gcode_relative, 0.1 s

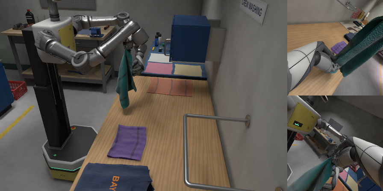R 609 -150 1283, -25 43 -87, -43 75 50, 0, tips 18 48 133, 30 61 136, 6 61 136, -11 53 131. L 612 -95 1080, -61 -58 -55, -78 55 29, 0, tips 17 -40 135, 25 -54 136, 6 -54 136, -12 -51 132. Base. Camera 922 -1509 1749, -13 85 -51, 99 16 1

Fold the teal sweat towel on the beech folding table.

G4 P0
